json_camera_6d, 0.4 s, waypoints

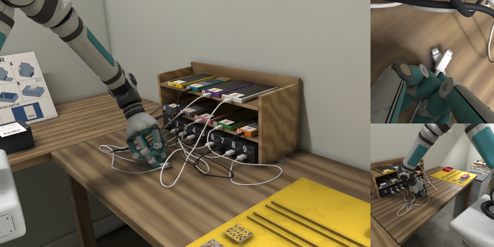R -80 111 1027, 42 89 -16, -76 25 -61, 4, tips 0 -5 139, -21 7 90, 7 9 147, 14 2 115, 9 -8 116. Base. Camera 459, -7 -94 -34
{"arm": {"position": [-0.080, 0.111, 1.027], "rotation": [0.501, -0.377, -0.779, -0.756, 0.248, -0.606], "gripper": 0.004, "thumb": [0.000, -0.005, 0.139], "index": [-0.021, 0.007, 0.090], "middle": [0.007, 0.009, 0.147], "ring": [0.014, 0.002, 0.115], "little": [0.009, -0.008, 0.116]}, "base": [0.000, 0.000, 0.000]}

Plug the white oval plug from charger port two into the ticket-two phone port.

{"arm": {"position": [-0.080, 0.111, 1.027], "rotation": [0.501, -0.378, -0.779, -0.756, 0.248, -0.606], "gripper": 0.000, "thumb": [0.000, 0.003, 0.136], "index": [-0.020, 0.007, 0.093], "middle": [0.004, 0.005, 0.145], "ring": [0.013, -0.002, 0.111], "little": [0.011, -0.004, 0.112]}, "base": [0.000, 0.000, 0.000]}
